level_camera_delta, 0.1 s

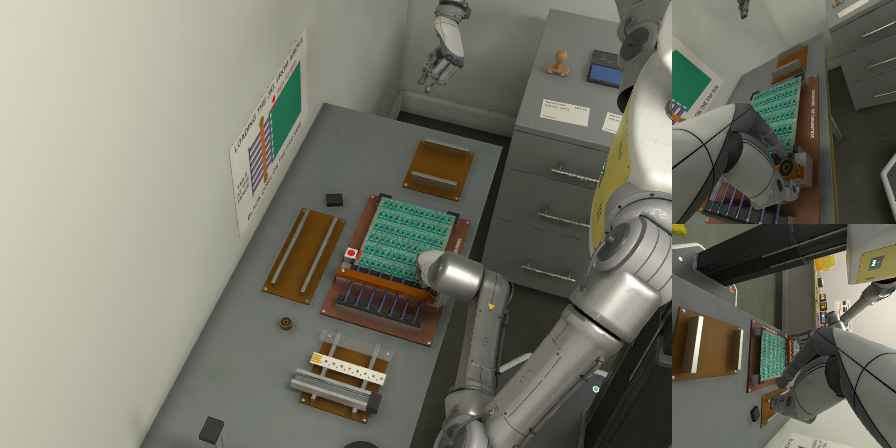R 227 1254 1464, -58 76 -27, 43 0 -90, 3, tips 16 37 135, 17 65 136, 7 47 80, -11 43 71. L 227 1393 975, 0 100 0, 19 0 -98, 19, tips 15 -26 134, 16 -75 135, 7 -47 80, -11 -43 71. Base. Camera 1465, 1 77 64, 100 -1 0

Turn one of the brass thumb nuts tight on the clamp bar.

R500500500500500500501t500500500i500500500m500500499r500500499 L500500500500500500499t500498500i500502500m500500500r500500499 B500500500
